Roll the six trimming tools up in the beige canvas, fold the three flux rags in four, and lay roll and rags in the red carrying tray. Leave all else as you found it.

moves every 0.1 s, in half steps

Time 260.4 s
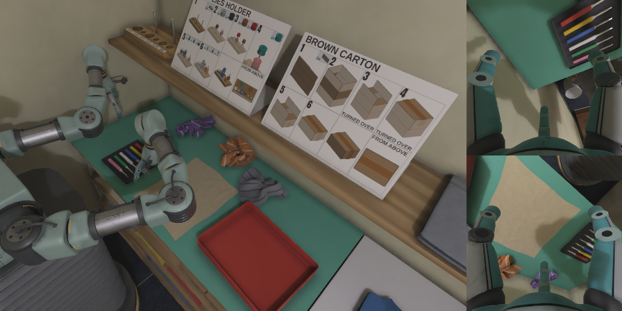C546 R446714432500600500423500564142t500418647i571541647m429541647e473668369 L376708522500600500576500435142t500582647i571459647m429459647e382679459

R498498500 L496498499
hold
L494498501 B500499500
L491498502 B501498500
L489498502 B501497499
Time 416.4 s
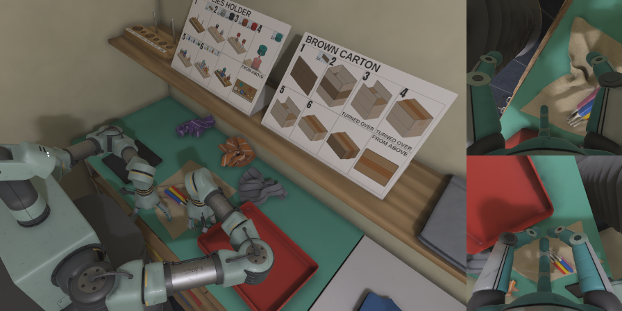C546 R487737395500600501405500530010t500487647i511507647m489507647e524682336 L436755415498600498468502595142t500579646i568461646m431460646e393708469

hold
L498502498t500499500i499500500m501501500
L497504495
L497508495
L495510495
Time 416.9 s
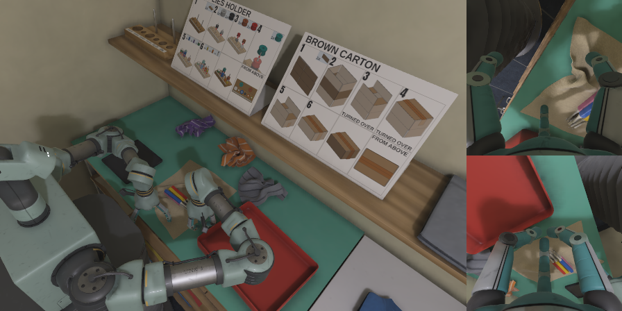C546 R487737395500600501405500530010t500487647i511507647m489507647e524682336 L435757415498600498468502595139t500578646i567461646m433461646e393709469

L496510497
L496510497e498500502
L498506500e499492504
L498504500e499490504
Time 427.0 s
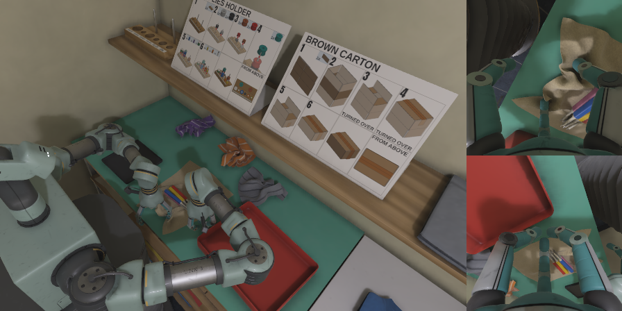C546 R487737395500600501405500530010t500487647i511507647m489507647e524682336 L439758419498600498468502595099t500558647i550471647m451472646e392706470

L503498505
L503498505m497499500
L503500505
L503500505
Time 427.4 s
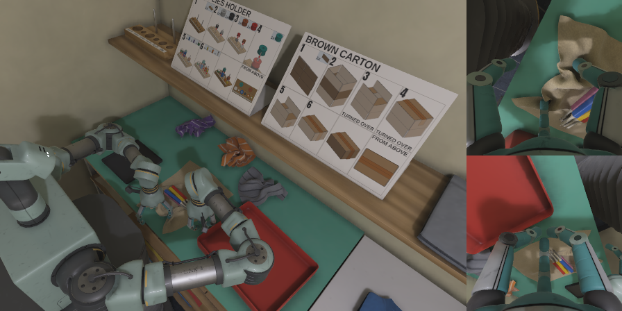C546 R487737395500600501405500530010t500487647i511507647m489507647e524682336 L439758419498600498468502595100t500558647i550471647m450471647e392706471

hold
L503498505m497500500
L502498502
hold
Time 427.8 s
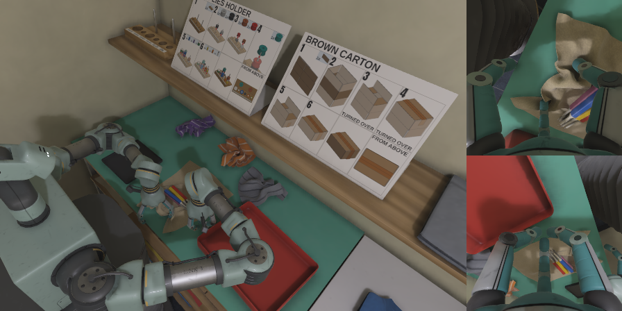C546 R487737395500600501405500530010t500487647i511507647m489507647e524682336 L440758420498600498468502595101t500558647i550471647m449471647e392706471

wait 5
L498496500
Lm499500500
hold
L498494500m501500500
hold
hold
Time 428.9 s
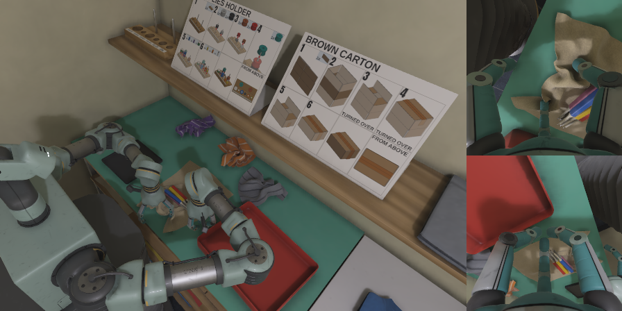C546 R487737395500600501405500530010t500487647i511507647m489507647e524682336 L440758420498600498468502595101t500558647i550471647m449471647e392705471

Lm501500500
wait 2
L498496498
L498492498
L498488498
L498484500
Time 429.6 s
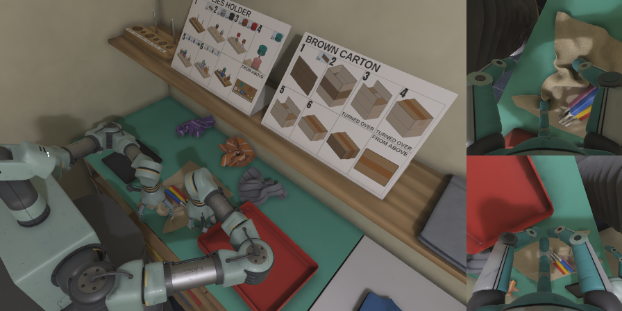C546 R487737395500600501405500530010t500487647i511507647m489507647e524682336 L440757420498600498468502595101t500558647i550471647m449471647e392705471

L498484500
L498482500
L498482500
L500482500
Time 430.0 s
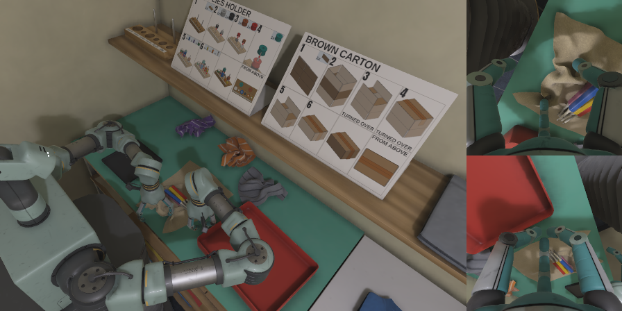C546 R487737395500600501405500530010t500487647i511507647m489507647e524682336 L440755420498600498468502595101t500558647i550471647m449471647e392703471

L500486498
L498488498
hold
hold
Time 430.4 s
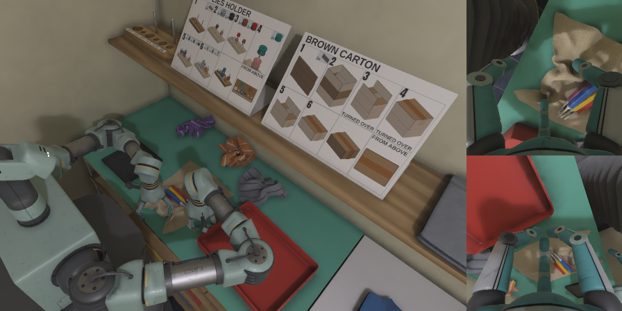C546 R487737395500600501405500530010t500487647i511507647m489507647e524682336 L440753420498600498468502595101t500558647i550471647m449471647e393702471

hold
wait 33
Lt500491500i492504500m508504500
L500498500t500488500i490506500m510506500
Li490506500m510506500
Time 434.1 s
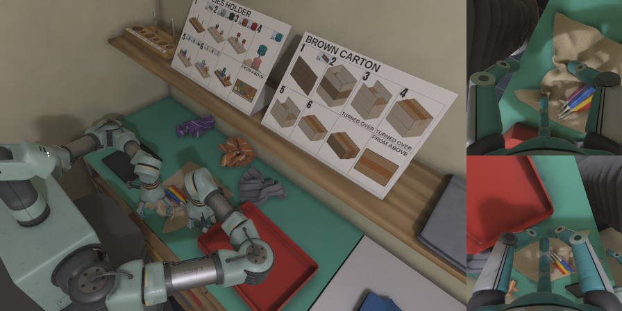C546 R487737395500600501405500530010t500487647i511507647m489507647e524682336 L440753420498600498468502595087t500551647i545474647m455474647e393702471

Lt500495500i496503500m504503500
L500498498502500498500t500496500i496502500m504503500
L502498498t500499500m502501500
Lt500494499i491505499m509505499
